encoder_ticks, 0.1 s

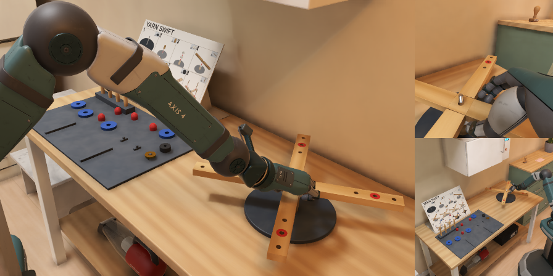R joints 91 36 104 -11 52, 88 -665 93, 47 -40 -79, -64 -77 1, 46, tips 15 16 124, 23 77 125, 6 78 125. Torso joints 474. Base. Camera -531 -191 655, 80 -34 -49, -39 -92 1
3079,2454,3228,1922,2637,46,15,16,124,23,77,125,6,78,125,474,0,0,2048

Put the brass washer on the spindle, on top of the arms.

3075,2416,3226,1966,2632,46,15,16,124,23,77,125,6,78,125,474,0,0,2048
